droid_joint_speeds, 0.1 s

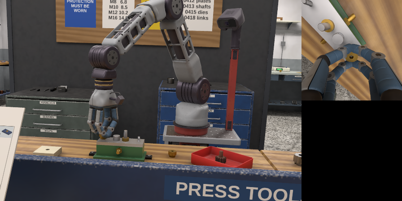R joints 34 29 98 0 52 1, 771 -316 79, 0 -1 -100, 82 -57 1, 0, tips 19 -4 145, 18 3 145, -18 3 144, -18 -2 144. Torso joints 356. Camera 1750 -81 363, -98 -8 -17, -9 100 3

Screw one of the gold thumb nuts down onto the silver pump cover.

[-0.01, 0.00, -0.01, -0.03, 0.03, 2.13, 1.00, 0.000, 0.000, 0.000, 0.000, 0.000, 0.000, 0.000, 0.000, 0.000, 0.000, 0.000, 0.000, 0.000]
